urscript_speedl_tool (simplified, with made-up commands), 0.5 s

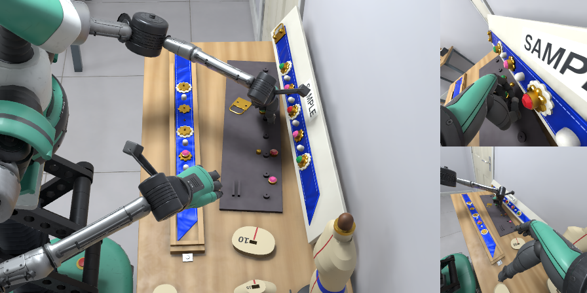R -51 1028 873, -23 91 36, 77 -6 64, 96, tips 15 -12 123, 21 106 124, 4 106 125, -13 107 122, -28 104 102. L 171 1285 1373, 10 99 -1, -8 0 -100, 2, tips 18 -33 106, 19 -58 108, 6 -44 68, -10 -40 61, -21 -40 55. Base. Camera 1305, 2 71 70, 100 -2 0

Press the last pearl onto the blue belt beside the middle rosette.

right: speedl(in_tool([0.000, 0.000, 0.000, 0.00, 0.00, 0.00]), a=5)
right: rq_move(0)
right: set_thumb([0.000, 0.000, 0.000])
right: set_index([0.000, 0.000, 0.000])
right: set_middle([0.000, 0.000, 0.000])
right: set_ring([0.000, 0.000, 0.000])
right: set_little([0.000, 0.000, 0.000])
left: speedl(in_tool([-0.133, 0.020, -0.106, -0.04, 0.01, 0.43]), a=5)
left: rq_move(255)
left: set_thumb([0.002, -0.002, -0.001])
left: set_index([0.002, 0.003, -0.001])
left: set_middle([0.000, -0.002, -0.009])
left: set_ring([0.000, -0.002, -0.006])
left: set_little([-0.002, -0.001, -0.007])
set_base([0.000, 0.000, 0.000])
